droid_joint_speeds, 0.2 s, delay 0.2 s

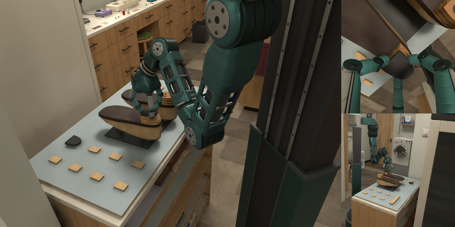R joints 79 11 127 29 -105 149, 195 -334 150, 0 -1 -100, -84 54 -1, 41, tips 0 -27 150, 26 15 150, -26 15 150. Torso joints 782. Base. Camera 351 427 664, -24 -79 -57, -94 33 -5

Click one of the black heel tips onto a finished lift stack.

[0.00, 0.09, 0.11, 0.02, -0.17, 0.09, 0.83, 0.000, 0.000, 0.000, 0.000, 0.000, 0.000, 0.000, 0.000, 0.000, -0.001, 0.000, 0.000, 0.00]
